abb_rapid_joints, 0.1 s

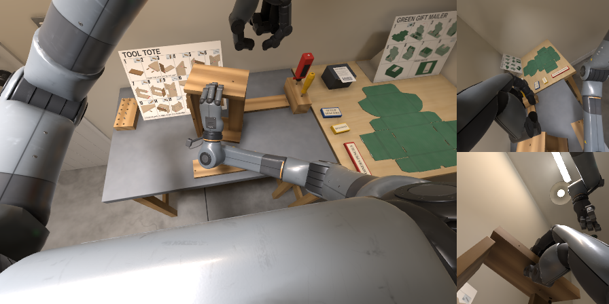R joints 26 20 -63 77 -100 -89 110, 559 -30 289, 95 -31 6, -3 8 100, 9, tips 17 31 123, 24 57 125, 6 56 124, -13 55 121. L joints 74 26 -34 115 82 -93 15, 426 -114 499, 0 1 -100, -18 98 1, 5, tips 17 -32 107, 25 -61 109, 6 -44 74, -13 -40 66. Torso joints 843. Base. Head -9 62. Camera 114 -10 698, 46 -7 -89, -16 -99 0
T_ROB_R: MoveAbsJ [25.9,20.2,-63.4,77.0,-99.6,-88.9,109.8], vmax, fine, tool0;
T_ROB_R: g_MoveTo 9.1;
T_ROB_R: Set_thumb [16.9,31.0,123.2];
T_ROB_R: Set_index [24.3,56.7,125.2];
T_ROB_R: Set_middle [5.6,56.3,124.2];
T_ROB_R: Set_ring [-13.3,55.2,120.6];
T_ROB_L: MoveAbsJ [73.9,25.8,-33.9,115.0,82.1,-92.8,14.7], vmax, fine, tool0;
T_ROB_L: g_MoveTo 4.5;
T_ROB_L: Set_thumb [17.4,-31.6,107.1];
T_ROB_L: Set_index [25.2,-61.0,109.4];
T_ROB_L: Set_middle [5.6,-44.2,74.5];
T_ROB_L: Set_ring [-13.1,-40.0,66.3];
Set_torso [842.9];
Set_base [0.0,0.0,0.0];
Set_head [-9.1,62.4];

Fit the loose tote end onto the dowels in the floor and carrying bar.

T_ROB_R: MoveAbsJ [26.0,20.1,-63.4,76.5,-99.7,-89.0,110.1], vmax, fine, tool0;
T_ROB_R: g_MoveTo 0.0;
T_ROB_R: Set_thumb [21.9,71.1,103.2];
T_ROB_R: Set_index [22.3,29.4,111.1];
T_ROB_R: Set_middle [5.6,44.2,118.4];
T_ROB_R: Set_ring [-12.3,47.6,116.9];
T_ROB_L: g_MoveTo 4.6;
T_ROB_L: Set_thumb [17.4,-31.5,107.1];
T_ROB_L: Set_index [25.7,-60.9,109.4];
T_ROB_L: Set_middle [5.6,-44.3,74.6];
T_ROB_L: Set_ring [-13.3,-40.0,66.4];
Set_base [0.2,0.0,0.0];
